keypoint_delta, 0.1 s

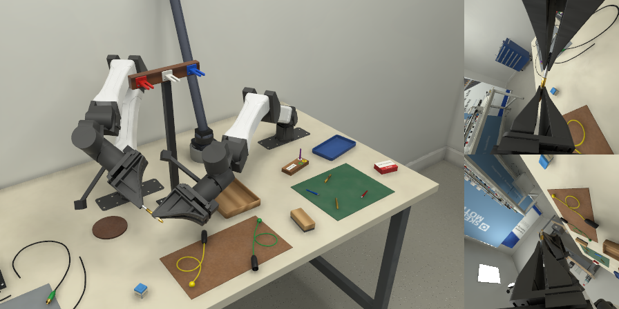R -226 657 876, 78 39 -49, 3 76 65, 4. L -181 672 860, -66 33 -67, -11 85 52, 6. Camera 824, -1 51 86, 100 1 0

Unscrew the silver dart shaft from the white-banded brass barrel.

R500500500500489490501513510 L500500500501495497499505503
